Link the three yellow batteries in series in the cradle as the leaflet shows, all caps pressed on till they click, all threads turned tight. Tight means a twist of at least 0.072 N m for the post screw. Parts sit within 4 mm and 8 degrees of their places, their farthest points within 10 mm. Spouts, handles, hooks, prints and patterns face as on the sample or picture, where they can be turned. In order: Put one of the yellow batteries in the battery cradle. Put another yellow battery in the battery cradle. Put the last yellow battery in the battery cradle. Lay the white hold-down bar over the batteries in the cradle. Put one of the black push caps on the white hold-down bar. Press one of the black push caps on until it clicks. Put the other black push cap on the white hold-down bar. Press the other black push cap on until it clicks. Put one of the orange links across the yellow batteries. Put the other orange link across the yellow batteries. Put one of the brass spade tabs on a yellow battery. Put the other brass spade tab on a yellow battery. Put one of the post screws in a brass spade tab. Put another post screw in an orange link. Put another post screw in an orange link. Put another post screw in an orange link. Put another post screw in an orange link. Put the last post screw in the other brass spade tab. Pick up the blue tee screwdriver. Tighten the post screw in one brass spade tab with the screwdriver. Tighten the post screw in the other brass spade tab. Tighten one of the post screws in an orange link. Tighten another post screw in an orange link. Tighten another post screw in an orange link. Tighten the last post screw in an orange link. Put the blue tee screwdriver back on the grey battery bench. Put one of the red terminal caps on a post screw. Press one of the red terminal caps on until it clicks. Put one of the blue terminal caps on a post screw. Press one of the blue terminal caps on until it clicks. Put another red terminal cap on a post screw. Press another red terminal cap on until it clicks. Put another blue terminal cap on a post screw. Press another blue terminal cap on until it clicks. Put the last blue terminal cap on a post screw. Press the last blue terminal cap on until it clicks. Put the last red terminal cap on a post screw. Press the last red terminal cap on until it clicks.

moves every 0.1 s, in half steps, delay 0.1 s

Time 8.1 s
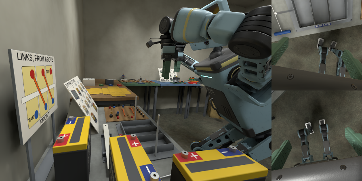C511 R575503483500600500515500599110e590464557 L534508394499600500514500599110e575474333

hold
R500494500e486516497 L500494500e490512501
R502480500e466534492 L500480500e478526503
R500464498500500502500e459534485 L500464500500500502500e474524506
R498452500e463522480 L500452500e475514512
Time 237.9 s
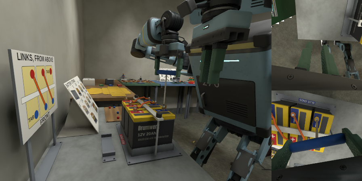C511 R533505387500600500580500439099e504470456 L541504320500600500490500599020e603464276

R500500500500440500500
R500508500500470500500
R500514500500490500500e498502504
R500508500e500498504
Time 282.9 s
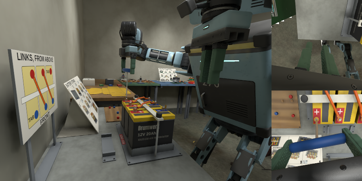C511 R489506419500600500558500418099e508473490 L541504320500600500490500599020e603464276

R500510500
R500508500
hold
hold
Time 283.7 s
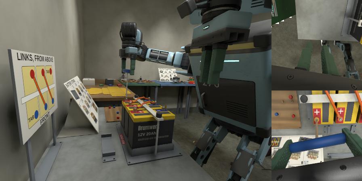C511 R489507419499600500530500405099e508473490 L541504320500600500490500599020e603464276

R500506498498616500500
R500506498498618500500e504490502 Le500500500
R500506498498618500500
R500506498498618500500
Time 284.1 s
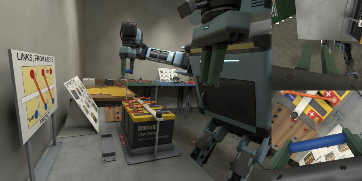C511 R489507418499600501447500415099e509471490 L541504320500600500490500599020e603464276

R498506500498618500500e502492500
R498506500498618500500
R498506500498620500500
R498506500498618500500e504490504
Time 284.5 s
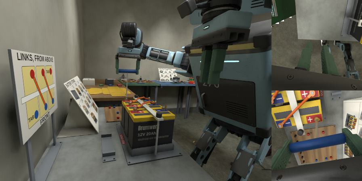C511 R489507419499600501401500487099e509470490 L541504320500600500490500599020e603464276

R498506500498618500500
R500506500500620500500
R500506500500618500500e502492500
R500506500500618500500
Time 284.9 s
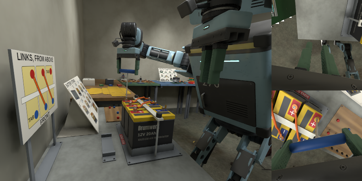C511 R489507418500600501427499568099e510467491 L541504320500600500490500599020e603464276

R500506500498618500500
R500506500498620500500e504488502
R500506500500618500500
R500506500500618500500
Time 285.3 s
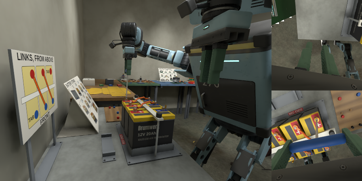C511 R489507419500600500505500600099e510465491 L541504320499600500490500599020e603464276

R500506500500618500500
R500506500500614500500e504490502
R500506500500594500500
R500504500500570500500
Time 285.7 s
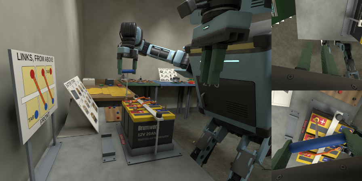C511 R489507419500600500575500566099e511463491 L541504320500600500490500599020e603464276

R500498500500538500500
R500494500500510500500
R500492500498478500500
R500496500500450500500
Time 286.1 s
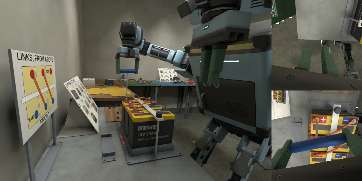C511 R489506418500600500581500559099e511463491 L541504320500600500490500599020e603464276

R500500502500420500500e500500500
R500500500500396498500
R500498500500386498500
R500500500500384500500
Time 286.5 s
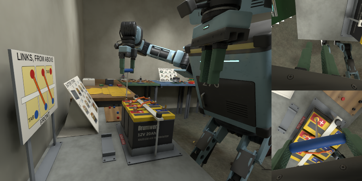C511 R489506419500600500522500597099e511465491 L541504320500600500490500599020e603464276

R498500500500384500500e498504498
R498500500500386500500
R500498498500386500500
R502500498500384500500
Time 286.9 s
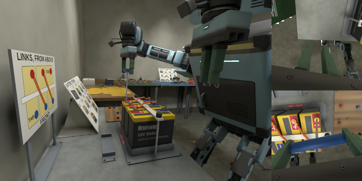C511 R489506418500600500440500580099e510467491 L541504320500600500490500599020e603464276

R502500500500384500500e498508500
R500500500500384500500
R500498500500384500500
R500500500502386500500e498506498
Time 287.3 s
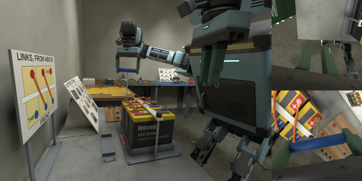C511 R489506418500600500400500504099e509470490 L541504320500600500490500599020e603464276

R500500500500384500500
R500500500500384500500e498506498
R500500500500384500500
R500500500500384500500
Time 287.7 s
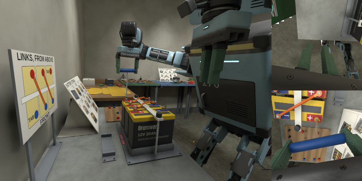C511 R489506418500600500433500426099e509471490 L541504320500600500490500599020e603464276

R500500500500384500500e498506498
R500498500500384500500
R502500500500386500500
R500502500500388500500e496508498
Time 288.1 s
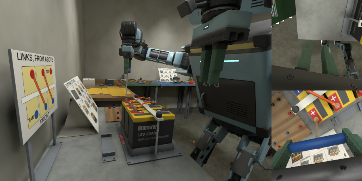C511 R489506418500600500513500401099e508473490 L541504320500600500490500599020e603464276

R500500500500406500500
R500500500500434500500
R500506500500464500500
R500510500
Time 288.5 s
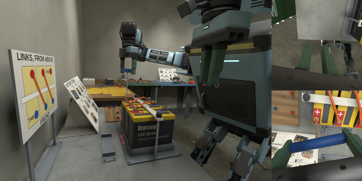C511 R489507418500600500561500421099e508474490 L541504320500600500490500599020e603464276

R500508500500498500500
hold
hold
R500504500500526500500e502494504
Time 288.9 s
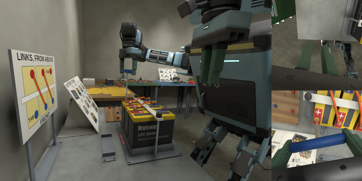C511 R489507419500600500562500422099e508475490 L541504320500600500490500599020e603464276

R500506500498556500500
R500506500498584500500
R500506498500604498500e500494502
R500506498500614498500
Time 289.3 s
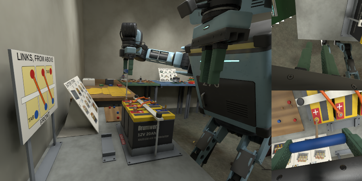C511 R489507419499600500509500400099e508473490 L541504320500600500490500599020e603464276

R500506498498618500500
R500506498498618500500e502492502 Le500502500
R500506498498618500500
R500506498498620500500
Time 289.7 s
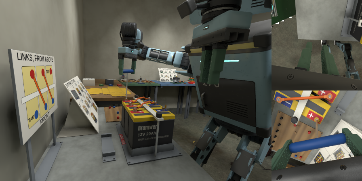C511 R489507419499600501429500429099e509471490 L541504320500600500490500599020e603464276

R498506498498618500500e504490504
R498506500498618500500
R500506500498618500500
R500506500498618500500
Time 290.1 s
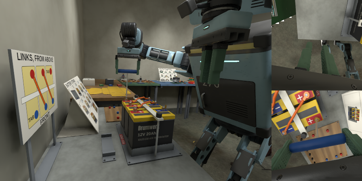C511 R489507418500600501400499509099e509470490 L541504320500600500490500599020e603464276

R498506500498618500500e502492500
R498506500498618500500
R500506500500620500500e504490504
R500506500500618500500
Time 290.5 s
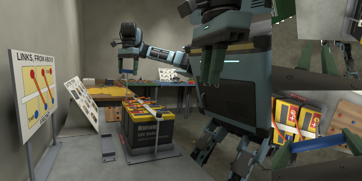C511 R489507419500600500444500583099e510468491 L541504320500600500490500599020e603464276

R500506500500616500500
R500506500498616500500e504492504
R500506500498618500500
R500506500500618500500
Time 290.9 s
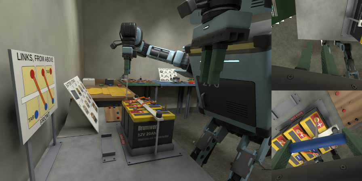C511 R489507419500600500527500596099e510466491 L541504320500600500490500599020e603464276

R500506500500614500500e504492504
R500506500500596500500
R500504500500572500500
R500498500500538500500
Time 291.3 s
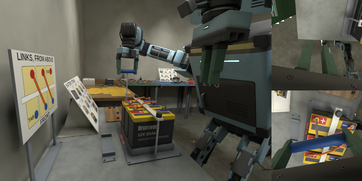C511 R489507419500600500582500557099e511464491 L541504320500600500490500599020e603464276

R500494500498510500500
R500492500498478500500
R500494500500450500500e500496498
R500498500500420500500
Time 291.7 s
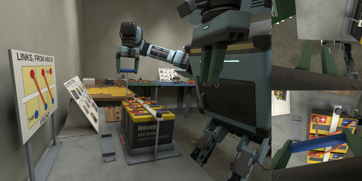C511 R489506419500600500574500568099e511464491 L541504320500600500490500599020e603464276

R500500500500396500500
R498502500502386498500e496508496
R498500500502384500500
R500498500500384500500
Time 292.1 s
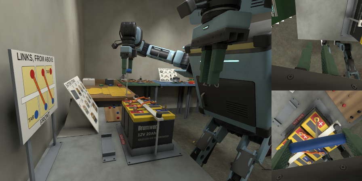C511 R489506418500600500501500600099e510466491 L541504320500600500490500599020e603464276

R502500500500384500500e498508500
R500500500500384498500
R500498500500384498500
R500500498500384500500e498508500
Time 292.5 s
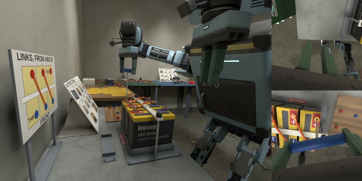C511 R489506419500600500424500565099e510468490 L541504320500600500490500599020e603464276

R500500498500384500500
R500500500500384500500
R500502500500386500500e498506498
R500500500500386500500
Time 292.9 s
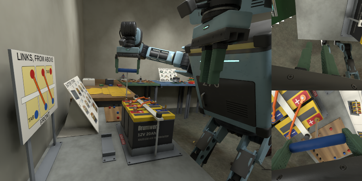C511 R489506418500600500401500483099e509470490 L541504320500600500490500599020e603464276

R502498500500384500500
R502500500500382500500e498510500
R500500500500384500500
R500500500500386500500e500506502
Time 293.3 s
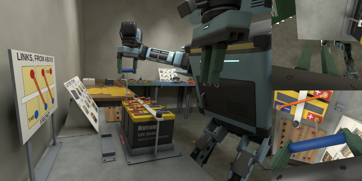C511 R489506418500600500450500413099e509472490 L541504320500600500490500599020e603464276

R500500500500384500500
R500498500500384500500
R500500500500388500500e498504500
R500500500500408500500
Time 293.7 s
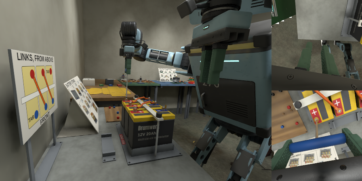C511 R489506418500600500534500406099e508474490 L541504320500600500490500599020e603464276

R500500500500434500500
R500506500500464500500
R500510500500488500500
R500508500500498500500
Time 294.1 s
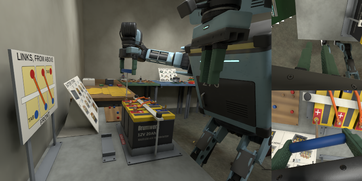C511 R489507419500600500562500421099e508475490 L541504320500600500490500599020e603464276

hold
hold
R500504500498526500500
R500506500498554500500
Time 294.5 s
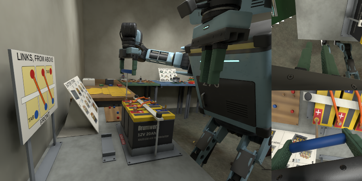C511 R489507419499600500556500417099e508475490 L541504320500600500490500599020e603464276

R500506498498584500500e502494504
R500506498500606500500
R500506498498614498500
R500506498498616500500e502492504
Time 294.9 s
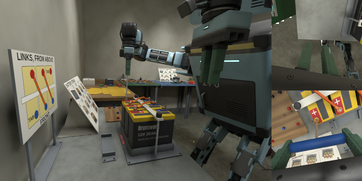C511 R489507419499600500488500401099e508474490 L541504320500600500490500599020e603464276

R500506498498620500500
R500506498498618500500
R498506498498618500500e502494502 Le500502500
R498506500498618500500
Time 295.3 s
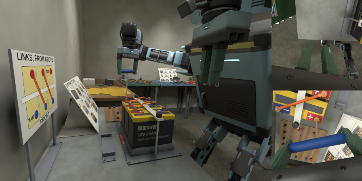C511 R489507418499600501416500446099e509472490 L541504320500600500490500599020e603464276

R498506500498618500500e504494506
R498506500498616500500
R498506500498618500500e502492500
R500506500498614500500
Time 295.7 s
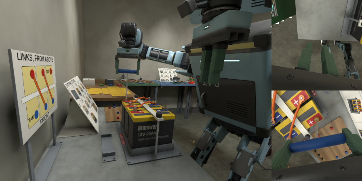C511 R489507419500600500405500530099e509470490 L541504320500600500490500599020e603464276

R500506500500586500500
R498500500500478500500
hold
hold
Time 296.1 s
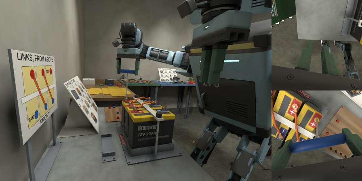C511 R489507419500600501408500540099e509470490 L541504320500600500490500599020e603464276

R500500500
hold
R500500500500506500500
R500504500500528500500e502492500
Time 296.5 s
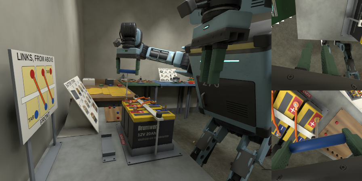C511 R489507419500600500409500542099e509470490 L541504320500600500490500599020e603464276

R500506500500548502500
R500506500500556502500
R498506500498552500500
R498506500498532500500
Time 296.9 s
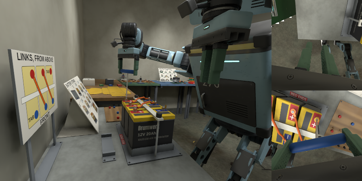C511 R489507419500600500430500572099e509469491 L541504320500600500490500599020e603464276

hold
hold
R498504500500500500500
R498500500500496500500
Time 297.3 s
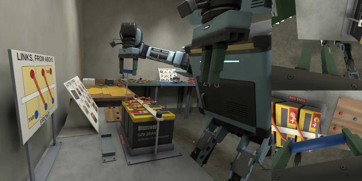C511 R489507419500600500433500575099e509469491 L541504320500600500490500599020e603464276

R500492498500474500500
R500484498500448500500
R500474500500422500500e500492496
R500468498500404500500e500490496
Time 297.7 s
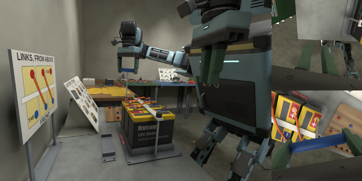C511 R489504419500600500411500546099e509469490 L541504320500600500490500599020e603464276

R503470492500394500500e499492492 L500502500
R505478486500392500500e495496484
R506486476500394500500e492500475
R508492468500394500500e494490474
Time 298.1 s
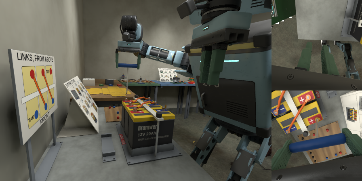C511 R490499415500600500405500468099e508468487 L541504320500600500490500599020e603464276

R510498465500392500500e496486476
R512500465500394500500e494494474
R510500465500392500500e492502471
R510500465500394500500e492502469
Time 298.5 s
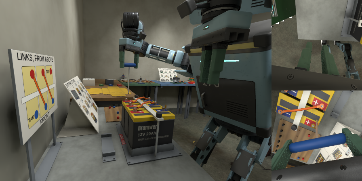C511 R492499408500600500458500409099e507466480 L541504320500600500490500599020e603464276

R510500463500394500500e496490470
R510500465500394500500e498486472
R510502471500394500500e496498474
R508508474498400500500e493512478
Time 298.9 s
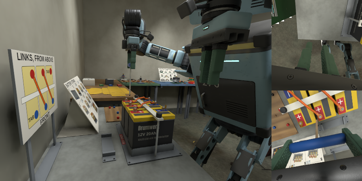C511 R494499400500600500536500407099e506465474 L541504320499600500490500599020e603464276

R505512484500422500500e495512486
R503508492500450500500
R502504498500474500500
hold
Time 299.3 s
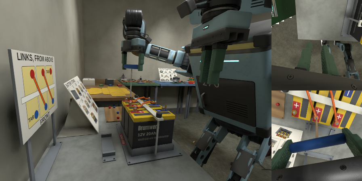C511 R495501398500600500571500430099e505467471 L541504320500600500490500599020e603464276

hold
R500510502500500500500
R498518502
R498520502
